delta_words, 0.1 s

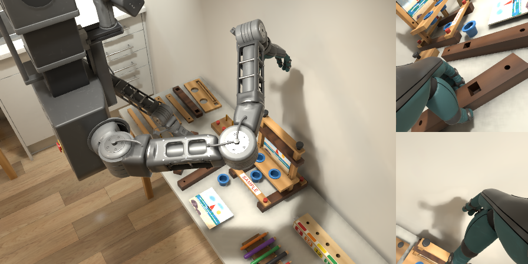R 214 829 1038, 0 100 0, 85 0 53, 96, tips 15 -12 123, 21 106 124, 4 106 125, -13 107 122. L -98 1346 1121, 0 100 0, -95 0 32, 34, tips 15 -22 124, 24 -71 125, 6 -71 125, -10 -40 65. Base. Camera 1366, -2 73 68, 100 3 0

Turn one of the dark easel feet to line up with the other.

R right 0 L right 0 close 16t501486497i499507499m499506498r500500498 B500500500
